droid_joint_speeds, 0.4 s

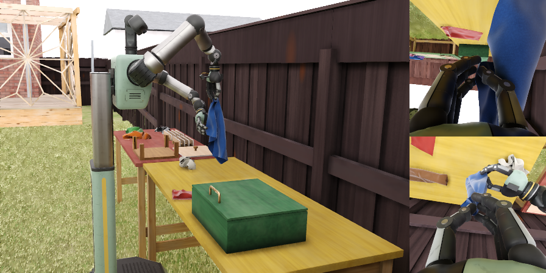R joints 135 4 -123 92 -59 43 72, 527 1 464, 1 0 -100, -26 96 0, 0, tips 0 -11 144, 23 -2 145, 0 6 148, -23 -2 145. L joints 84 48 -110 104 -22 28 -34, 486 28 266, -10 -84 -53, 99 -11 -1, 0, tips 0 8 146, 23 -3 146, 0 -9 149, -23 2 146. Torso joints 906. Base. Camera -247 -2083 634, 32 93 -18, 95 -32 1

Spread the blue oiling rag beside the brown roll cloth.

[0.00, 0.01, -0.02, -0.02, 0.00, -0.03, -0.01, 1.00, 0.000, 0.000, 0.000, 0.000, 0.000, 0.000, 0.000, 0.000, 0.000, 0.000, 0.000, 0.000, 0.07, 0.02, -0.01, 0.02, -0.07, -0.05, 0.01, 1.00, 0.000, 0.000, 0.000, 0.000, 0.000, 0.000, 0.000, 0.000, 0.000, 0.000, 0.000, 0.000, 0.000, 0.000, 0.000, 0.000]
